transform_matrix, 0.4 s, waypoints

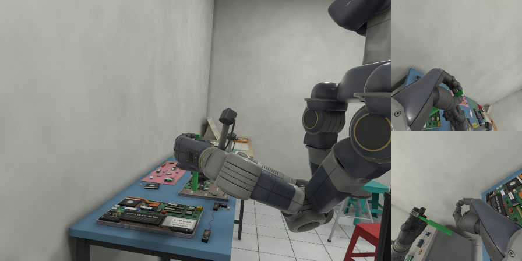R 456 -41 198, 0 100 0, 100 0 -5, 0, tips 33 78 95, 29 110 121, 5 40 64, -10 37 59, -22 37 54. L 455 45 303, 1 -100 6, -100 -1 0, 7, tips 15 -35 124, 23 -57 126, 6 -57 125, -10 -43 56, -22 -42 51. Base. Camera 337 718 404, 18 -98 -11, -98 -18 7
right matrix: 0.053 0.999 -0.004 0.456 0.004 0.004 1.000 -0.041 0.999 -0.053 -0.003 0.198; gripper: 0.000; thumb: 0.033 0.078 0.095; index: 0.029 0.110 0.121; middle: 0.005 0.040 0.064; ring: -0.010 0.037 0.059; little: -0.022 0.037 0.054
left matrix: 0.003 -1.000 0.011 0.455 0.063 -0.011 -0.998 0.045 0.998 0.004 0.063 0.303; gripper: 0.007; thumb: 0.015 -0.035 0.124; index: 0.023 -0.057 0.126; middle: 0.006 -0.057 0.125; ring: -0.010 -0.043 0.056; little: -0.022 -0.042 0.051
base: 0.000 0.000 0.000

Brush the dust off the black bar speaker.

right matrix: 0.054 0.999 -0.003 0.456 0.004 0.003 1.000 -0.041 0.999 -0.054 -0.004 0.198; ring: -0.010 0.038 0.060; little: -0.022 0.038 0.054
left matrix: 0.004 -1.000 0.012 0.455 0.063 -0.011 -0.998 0.046 0.998 0.005 0.063 0.303; gripper: 0.000; thumb: 0.019 -0.065 0.111; index: 0.020 -0.039 0.118; middle: 0.005 -0.044 0.118
base: -0.070 0.084 0.002
